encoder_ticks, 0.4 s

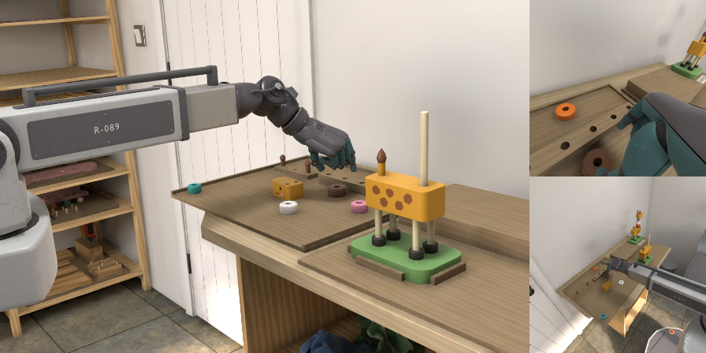R joints -16 89 100 -30 -53 82, 760 139 82, 34 28 -90, 67 -74 2, 35, tips 15 10 122, 15 85 123, 6 37 87, -9 32 78, -19 32 71. Torso joints 623. Base. Camera 102 -1016 447, 37 89 -27, 91 -40 -6
1871,3062,100,1711,1442,2982,35,15,10,122,15,85,123,6,37,87,-9,32,78,-19,32,71,623,0,0,2048

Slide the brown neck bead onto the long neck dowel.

1855,3044,109,1693,1448,3036,35,15,10,122,14,85,123,6,36,87,-9,32,78,-19,32,71,623,0,0,2048
